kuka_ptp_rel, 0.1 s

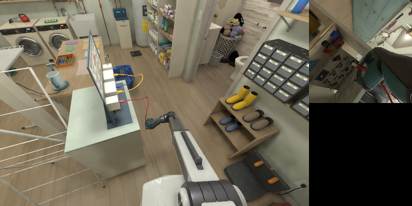R joints -3 58 181 77 -96 146, 582 253 810, 37 92 -10, -93 36 -9, 0, tips 18 35 104, 19 59 104, 7 32 70, -8 29 65, -17 31 57. Torso joints 704. Base. Head 0 49. Camera 32 171 1682, 66 0 -75, 0 -100 0

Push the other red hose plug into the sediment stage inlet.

PTP_REL {A1 0.02, A2 1.35, A3 1.4, A4 -1.79, A5 -1.52, A6 -2.61}
GRIP(0.3)
